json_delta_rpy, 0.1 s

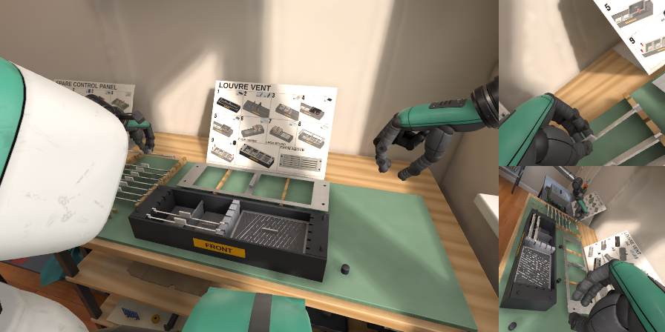R 427 -403 262, 11 15 -98, 54 82 19, 15, tips 15 32 124, 23 61 125, 6 62 125, -10 41 66, -21 39 60. L 744 233 92, 10 -1 -99, -98 15 -10, 0, tips 15 -40 124, 24 -55 125, 6 -54 126, -10 -40 62, -21 -40 56. Base. Camera 24 -216 499, 84 12 -52, 14 -99 -1

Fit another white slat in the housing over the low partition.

{"right": {"grip": 0.16}, "left": {"position": {"x": -7.7, "y": -7.5, "z": 15.2}, "ring": {"ring_x": 0.1, "ring_y": 0.0, "ring_z": -1.7}, "little": {"little_x": -0.4, "little_y": 0.5, "little_z": -1.3}}}
